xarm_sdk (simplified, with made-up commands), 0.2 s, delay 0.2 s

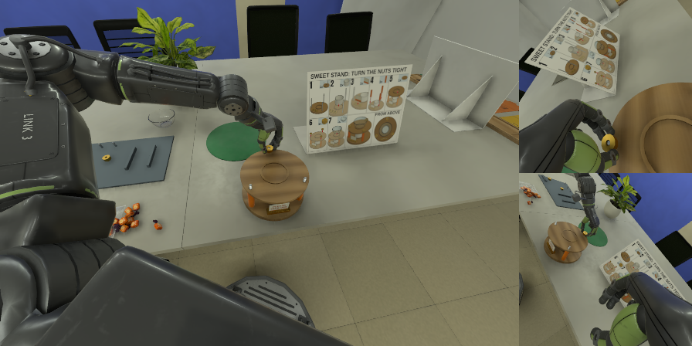R 423 -319 345, -2 -2 -100, 51 86 -2, 36, tips 15 21 125, 23 72 125, 6 73 125, -10 40 66, -22 39 60. L 499 141 132, 0 1 -100, -86 51 1, 19, tips 16 -29 124, 25 -62 126, 6 -64 125, -9 -40 60, -21 -40 54. Base. Head 20 50. Camera 94 25 510, 60 22 -77, 34 -94 0
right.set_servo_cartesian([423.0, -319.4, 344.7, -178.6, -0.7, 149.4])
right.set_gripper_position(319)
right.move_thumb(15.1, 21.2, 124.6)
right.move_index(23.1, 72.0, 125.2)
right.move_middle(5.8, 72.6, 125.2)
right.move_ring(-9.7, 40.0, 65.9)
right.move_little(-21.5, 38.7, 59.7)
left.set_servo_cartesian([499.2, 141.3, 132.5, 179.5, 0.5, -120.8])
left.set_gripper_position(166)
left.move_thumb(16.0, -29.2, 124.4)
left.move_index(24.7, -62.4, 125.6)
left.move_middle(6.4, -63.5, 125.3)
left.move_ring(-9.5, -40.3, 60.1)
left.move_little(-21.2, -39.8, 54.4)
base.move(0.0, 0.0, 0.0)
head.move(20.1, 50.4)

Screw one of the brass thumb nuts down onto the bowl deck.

right.set_servo_cartesian([423.0, -319.2, 344.8, -178.5, -0.7, 149.4])
right.set_gripper_position(321)
right.move_thumb(15.3, 21.4, 124.8)
right.move_index(23.2, 71.9, 125.2)
right.move_middle(5.8, 72.7, 125.2)
right.move_ring(-9.7, 40.0, 65.0)
right.move_little(-21.3, 38.6, 59.7)
left.set_servo_cartesian([500.7, 141.8, 133.6, 179.8, -0.3, -154.1])
left.set_gripper_position(34)
left.move_thumb(16.6, -43.6, 120.4)
left.move_index(22.8, -53.3, 122.7)
left.move_middle(6.2, -56.8, 122.7)
left.move_ring(-10.4, -41.3, 56.8)
left.move_little(-21.1, -40.7, 52.3)
base.move(-0.1, 0.1, 0.0)
